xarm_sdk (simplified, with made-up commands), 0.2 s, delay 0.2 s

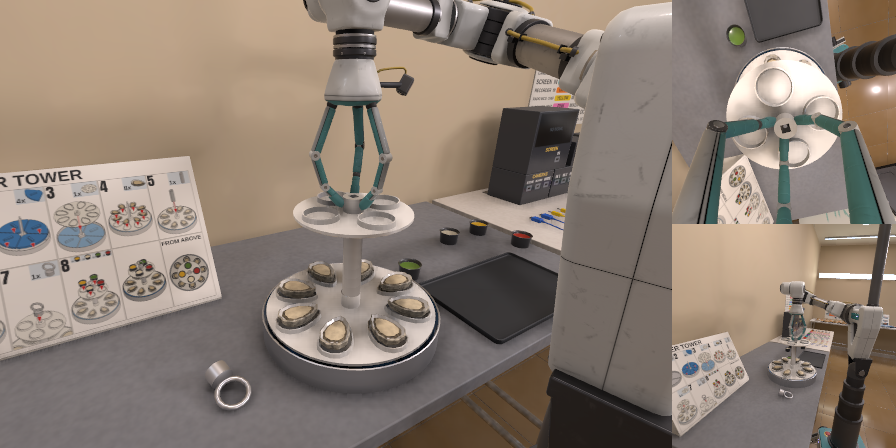R 385 -45 1066, -3 1 -100, -52 85 2, 27, tips 0 -19 198, 20 12 199, -15 9 199. Base. Camera 14 366 1253, 65 -66 -38, -71 -71 1
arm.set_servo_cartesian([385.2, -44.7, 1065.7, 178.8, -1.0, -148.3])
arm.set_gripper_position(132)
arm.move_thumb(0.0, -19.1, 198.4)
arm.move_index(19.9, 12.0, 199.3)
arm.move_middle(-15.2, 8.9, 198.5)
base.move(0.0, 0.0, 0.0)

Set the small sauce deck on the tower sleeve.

arm.set_servo_cartesian([385.5, -45.1, 1044.9, 178.8, -1.0, -148.3])
arm.set_gripper_position(59)
arm.move_thumb(1.0, -2.9, 193.4)
arm.move_index(-3.1, -2.9, 189.8)
arm.move_middle(5.4, -2.9, 190.0)
base.move(0.0, 0.1, 0.0)
